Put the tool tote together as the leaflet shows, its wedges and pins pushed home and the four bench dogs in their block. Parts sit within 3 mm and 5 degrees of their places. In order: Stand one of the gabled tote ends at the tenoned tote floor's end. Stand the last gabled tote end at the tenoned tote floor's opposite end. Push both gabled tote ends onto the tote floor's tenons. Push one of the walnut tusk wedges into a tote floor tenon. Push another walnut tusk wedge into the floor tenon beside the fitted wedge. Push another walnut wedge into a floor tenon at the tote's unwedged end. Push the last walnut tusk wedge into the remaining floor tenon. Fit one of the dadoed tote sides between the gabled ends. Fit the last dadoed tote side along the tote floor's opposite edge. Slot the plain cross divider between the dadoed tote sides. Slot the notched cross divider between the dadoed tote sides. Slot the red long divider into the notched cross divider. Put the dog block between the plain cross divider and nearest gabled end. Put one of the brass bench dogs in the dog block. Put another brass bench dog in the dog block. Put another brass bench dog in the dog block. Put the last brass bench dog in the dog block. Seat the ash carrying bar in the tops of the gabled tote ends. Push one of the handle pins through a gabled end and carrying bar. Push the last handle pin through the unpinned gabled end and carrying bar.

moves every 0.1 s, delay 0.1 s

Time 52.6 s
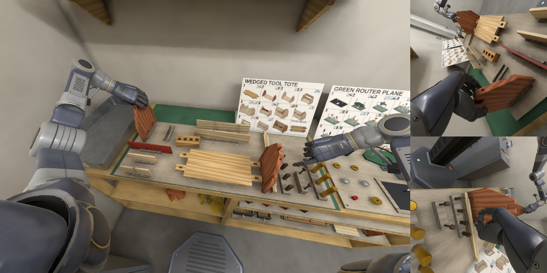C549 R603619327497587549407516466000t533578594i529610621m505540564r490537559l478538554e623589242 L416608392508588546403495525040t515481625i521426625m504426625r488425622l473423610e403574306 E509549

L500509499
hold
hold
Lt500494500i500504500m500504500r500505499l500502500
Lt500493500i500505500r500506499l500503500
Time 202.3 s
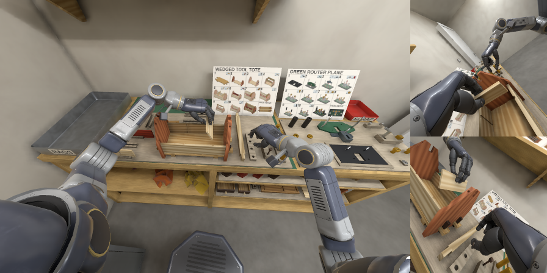C549 R553618346484590541461456581011t515529624i515566625m507543574r490540566l479539559e591627243 L504608363547588502412547504003t515462624i523444625m507444625r490457556l478458551e413596306 E509549

L499512499
L499504498t502484495m499509496
hold
L500499499
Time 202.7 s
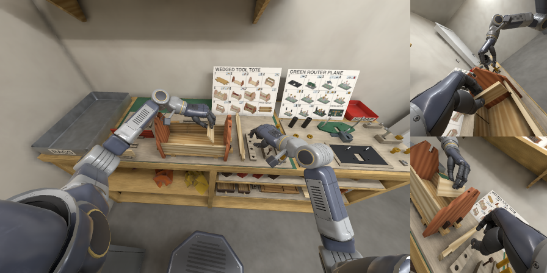C549 R553618346484590541461456581011t515529624i515566625m507543574r490540566l479539559e591627243 L504613363547588502412547504003t515462624i523444625m507444625r490457556l478458551e415599305 E509549

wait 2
L499499499
hold
L499499499
Lt502483494i499508497
hold
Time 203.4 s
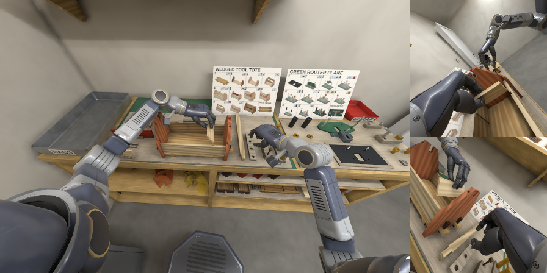C549 R553618346484590541461456581011t515529624i515566625m507543574r490540566l479539559e591627243 L504613363547588502412547504003t515462625i523444625m506444625r490457556l478458551e415598305 E509549

hold
L499502498501501500500
L498505497502501500500
L498505497
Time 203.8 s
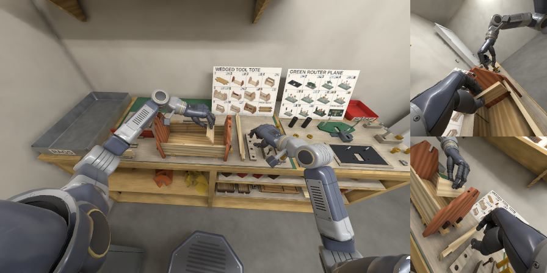C549 R553618346484590541461456581011t515529624i515566625m507543574r490540566l479539559e591627243 L504614363547588503412547505003t515462625i524444625m506444625r490457556l478458551e415599305 E509549

L499503498
L500503499501501500500
L500503499
L500501498
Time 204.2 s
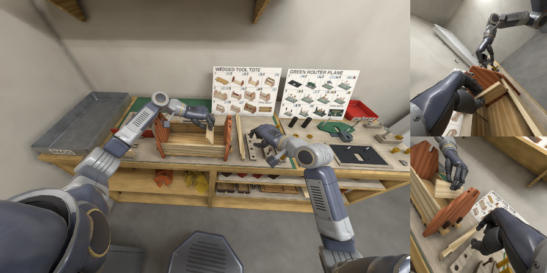C549 R553618346484590541461456581011t515529624i515566625m507543574r490540566l479539559e591627243 L504616363547588504412547507003t515462625i524444625m506444625r490457556l478458551e415600304 E509549

L500500497
hold
L499499497
L499500498498500500500
